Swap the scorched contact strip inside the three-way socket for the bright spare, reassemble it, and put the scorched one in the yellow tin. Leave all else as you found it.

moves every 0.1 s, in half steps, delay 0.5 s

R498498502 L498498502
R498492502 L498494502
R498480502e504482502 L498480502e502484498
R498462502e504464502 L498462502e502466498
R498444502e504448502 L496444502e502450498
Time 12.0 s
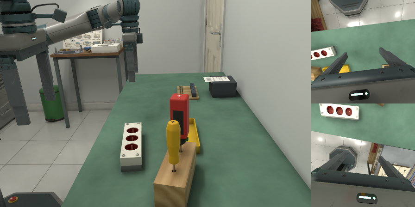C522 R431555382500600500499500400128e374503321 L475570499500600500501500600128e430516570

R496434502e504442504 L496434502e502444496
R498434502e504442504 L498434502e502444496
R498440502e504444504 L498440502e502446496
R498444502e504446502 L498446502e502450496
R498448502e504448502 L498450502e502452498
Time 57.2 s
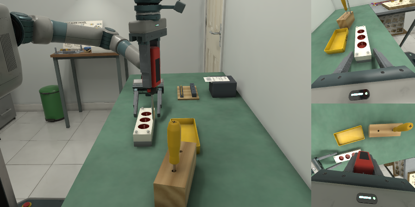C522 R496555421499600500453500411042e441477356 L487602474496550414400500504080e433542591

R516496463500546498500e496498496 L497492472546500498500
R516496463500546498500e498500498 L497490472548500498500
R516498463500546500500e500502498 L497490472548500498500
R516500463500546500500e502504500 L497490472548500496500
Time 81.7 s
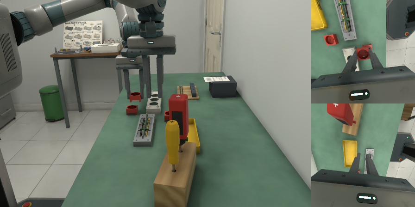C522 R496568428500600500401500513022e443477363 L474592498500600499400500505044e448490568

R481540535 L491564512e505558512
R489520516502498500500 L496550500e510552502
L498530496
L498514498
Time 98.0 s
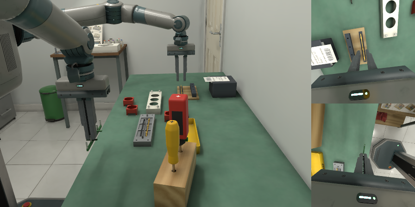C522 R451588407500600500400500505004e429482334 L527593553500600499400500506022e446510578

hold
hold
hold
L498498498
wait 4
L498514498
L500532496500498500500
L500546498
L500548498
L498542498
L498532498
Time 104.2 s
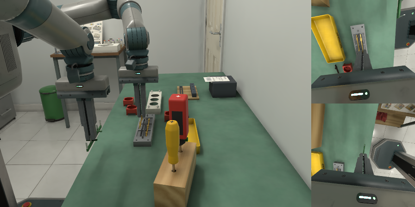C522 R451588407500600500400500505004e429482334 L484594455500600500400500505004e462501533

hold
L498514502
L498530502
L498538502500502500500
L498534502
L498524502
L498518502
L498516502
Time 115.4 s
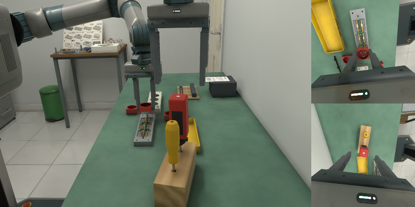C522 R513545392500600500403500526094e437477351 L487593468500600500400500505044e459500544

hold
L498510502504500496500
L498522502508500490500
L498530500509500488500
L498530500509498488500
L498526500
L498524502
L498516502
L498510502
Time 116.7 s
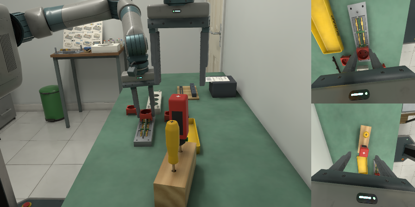C522 R513546392500600500403500526094e438477351 L487601468507600506400507504044e461502540

L500504502491500512500
L500506502490500510500
L498504502492500506500
L498502502
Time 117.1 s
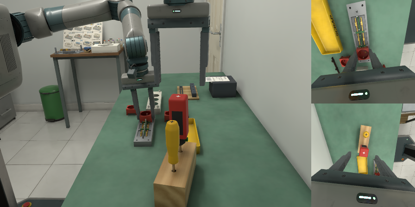C522 R513545392500600500403500526094e438477351 L487602468507600506400507504044e461503540

hold
hold
L498500502500500500511
hold
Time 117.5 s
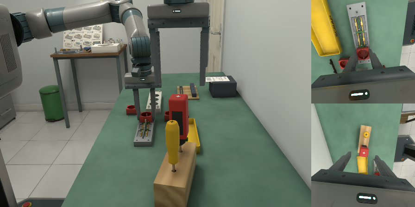C522 R513545392500600500403500526094e438477351 L487603468501600501400501504044e461506542

hold
hold
L498486500e500490496
L498464500
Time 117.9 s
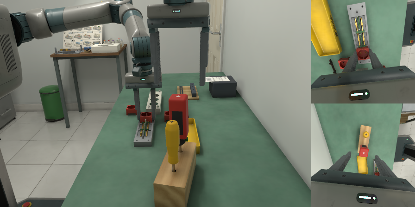C522 R513545392500600500403500526094e438477351 L487603468501600500400501504044e461506544

L491446512
L479438535
L463446564
L448468590
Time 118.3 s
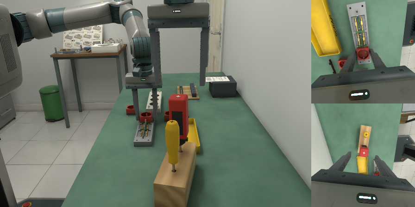C522 R513546392500600500403500526094e438477351 L487603468500600500400500504055e461507544

L440486605500500502509e460484600
L439496607
L448498592
L457500572
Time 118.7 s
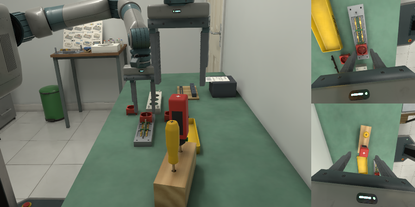C522 R513546392500600500403500526094e438477351 L485595471501600500400501504055e459501547

L472500547
L483498525502502500500
L492498510
hold
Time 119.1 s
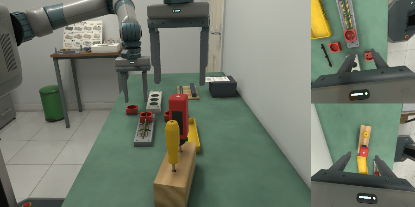C522 R513545392500600500403500526094e438477351 L475592488501600499400501504064e452497564

hold
hold
L496518504
L494540508
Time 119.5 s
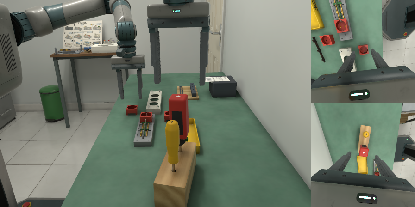C522 R513545392500600500403500526094e438477351 L471592496501600499400501505064e447497573

L494560508
L496566504500502500500e512540493
L498558500e513534485
L498544498
L498526500500500500500
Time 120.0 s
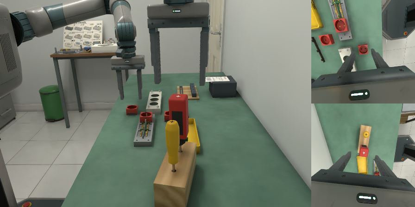C522 R513545392500600500403500526094e438477351 L470594497501600500400501505064e447498573

hold
hold
hold
L498498500500500500460
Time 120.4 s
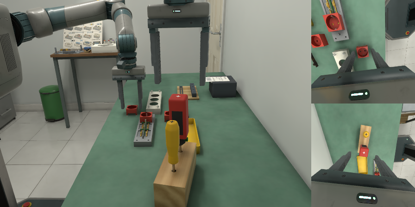C522 R513546392500600500403500526094e438477351 L470605497500600500400500506064e448504573

L498498498500500500460
L498498500500500500460
L498498500500500500490
L498492500500500500490
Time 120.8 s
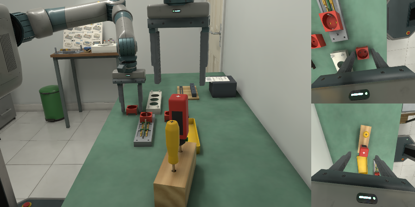C522 R513545392500600500403500526094e438477351 L470607497500600500400500505064e449506572

L498478500500500500490
L498458500
L498438500
L503430486
L512436459e513462465
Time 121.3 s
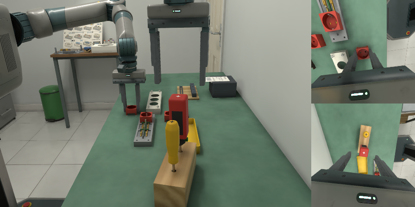C522 R513545392500600500403500526094e438477351 L470607497500600500400500505044e449506572

L525454429e531472431
L536476400e544486404
L541492384
L543498376
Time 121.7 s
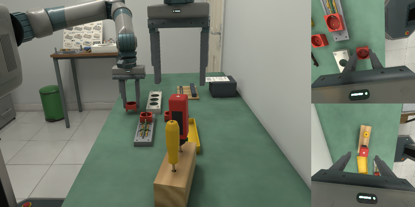C522 R513545392500600500403500526094e438477351 L470602497500600500400500505044e448503573

L541500378498498498500
L539500384
L536500400e524514403
L529500421
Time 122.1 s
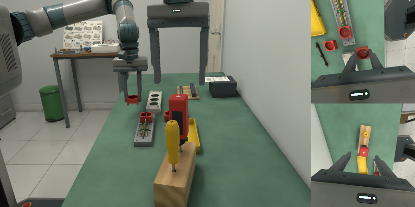C522 R513545392500600500403500526094e438477351 L474593487499600500400499505044e452497564

L520500447
L509498474
L502498492
hold
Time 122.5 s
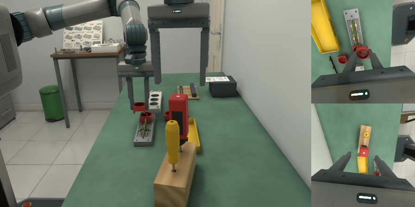C522 R513546392500600500403500526094e438477351 L482593466499600500400499505044e459499544

hold
hold
hold
hold
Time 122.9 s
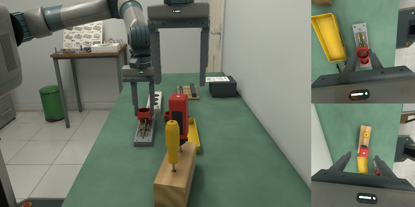C522 R513546392500600500403500526094e438477351 L486593455500600500400500505044e462501533

hold
hold
hold
L498510502496500504500
L498522502492500508500
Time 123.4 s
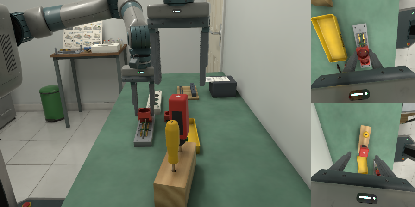C522 R513545392500600500403500526094e438477351 L486593455500600500400500505044e462501533

L498532504490500510500
L498532504490500510500
L498528504492500506500
L496522502
L496516500
L496510500
L500506502
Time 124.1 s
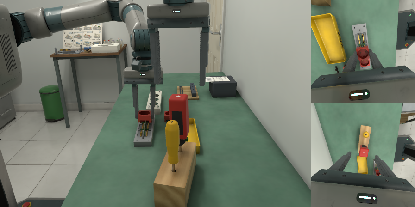C522 R513546392500600500403500526094e438477351 L486597455495600496400495505044e462506535

L502502504
L502502504504500496500
L500502502508500490500
L498504500511500487500
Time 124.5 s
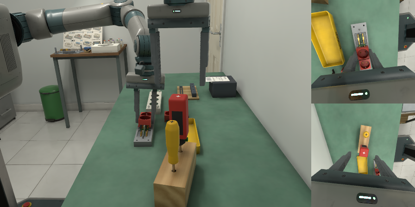C522 R513545392500600500403500526094e438477351 L486601455493600493400493505044e462509536

L496504500510500490500
L496504500508500494500
hold
hold
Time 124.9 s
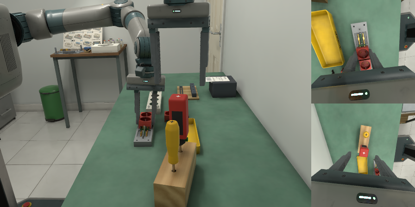C522 R513545392500600500403500526094e438477351 L487602455494600494400494505044e463509535

hold
L498500502498500500511
hold
hold
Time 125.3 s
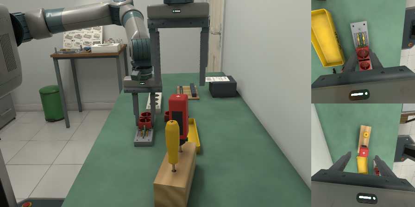C522 R513545392500600500403500526094e438477351 L486603455500600499400500505044e463507533

hold
L498494500e500492494
L498476500e498480496
L500454504e496472502
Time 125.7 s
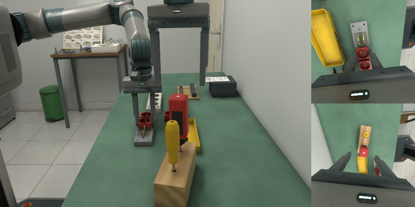C522 R513545392500600500403500526094e438477351 L486603455500600500400500505055e463507532

L515440517
L536438537
L561456557
L577478575502500500508
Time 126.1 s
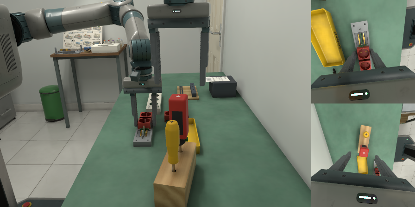C522 R513546392500600500403500526094e438477351 L486603455500600499400500505055e463507532

L584494581
L581498577
L565498563
L548498546
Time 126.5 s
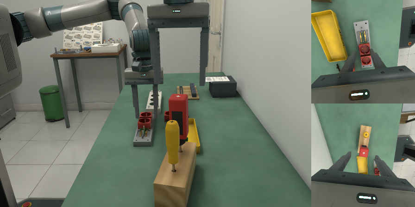C522 R513545392500600500403500526094e438477351 L489595458500600499400500505055e462502535

L527498529
L515498515
L504498506
hold
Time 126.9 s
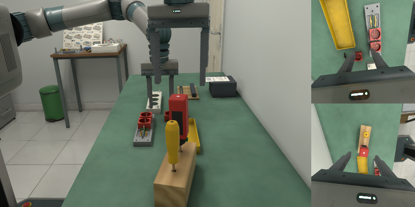C522 R513546392500600500403500526094e438477351 L503592471500600500400500505063e461503542

hold
L500518504e502508494
L500538508
L500558508
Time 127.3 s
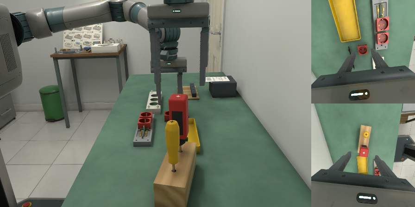C522 R513545392500600500403500526094e438477351 L509592477500600500400500505063e460505544

L500564504
L498558502
L498546500
L498526500
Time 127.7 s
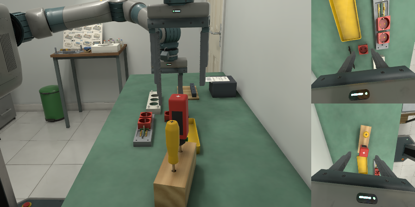C522 R513545392500600500403500526094e438477351 L510594477500600500400500505063e460505544

hold
hold
hold
L498498502498500500460
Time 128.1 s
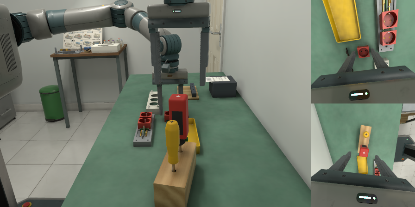C522 R513546392500600500403500526094e438477351 L510605478500600500400500505063e461511543

L498498502498500500460
L498498500500500500460
L498498500500500498490
L498492500500500498490
L498478502500500500490
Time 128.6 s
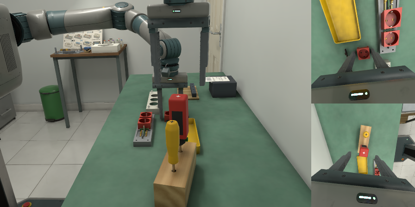C522 R513545392500600500403500526094e438477351 L510607478500600500400500505063e461513543

L498458500
L498440500e498466496
L489432488
L475434469
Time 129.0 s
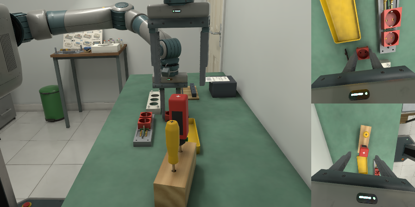C522 R513545392500600500403500526094e438477351 L510607478500600500400500505043e461513543

L456452444
L440474418
L432490403
L425498395e509492428
